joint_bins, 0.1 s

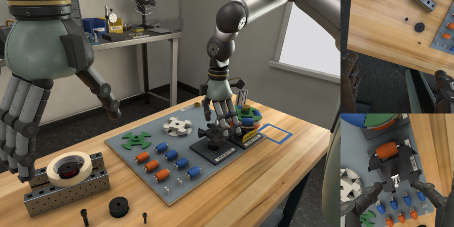R joints 121 41 -119 127 -69 17 23, 420 -184 133, -4 3 -100, -86 51 5, 50, tips 0 -34 145, 23 94 136, 0 34 146, -23 96 135. L joints -14 143 35 117 -69 49 -119, 430 278 338, 0 0 -100, 0 -100 0, 126, tips 0 76 145, 23 -74 147, 0 -74 147, -23 -74 147. Torso joints 676. Base. Camera 168 413 513, 51 -71 -49, -81 -58 0

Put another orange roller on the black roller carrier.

123 117 133 122 129 126 161 107 128 128 128 128 128 128 128 128 128 128 128 128 128 128 128 128 128 128 128 255 128 128 128 128 128 128 128 128 128 128 128 128 128 128 128 128
